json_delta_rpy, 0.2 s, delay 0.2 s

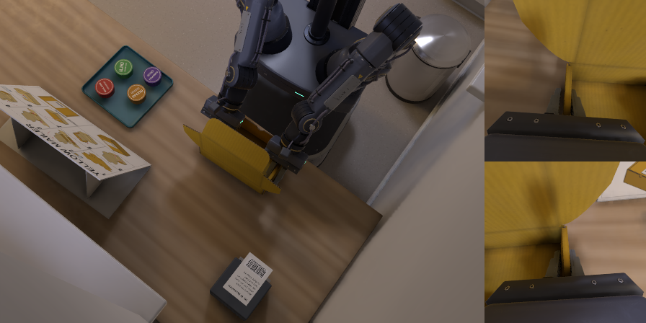R 534 -64 27, 65 -2 -76, -4 -100 -1, 16. L 540 146 26, 65 0 -76, -4 -100 -3, 17. Base. Camera 1006 247 1513, -30 -13 -95, -53 85 5

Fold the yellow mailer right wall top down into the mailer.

{"right": {"position": {"x": -0.1, "y": 0.0, "z": 0.4}, "rotation": {"roll": 0.3, "pitch": 0.2, "yaw": -0.2}, "grip": 0.07}}
